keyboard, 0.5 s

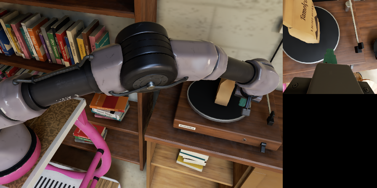R 385 626 582, 22 89 40, 87 0 -49, 0. Camera 708, -1 70 71, 100 1 0

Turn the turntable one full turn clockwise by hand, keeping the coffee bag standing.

> d12 f54 w9
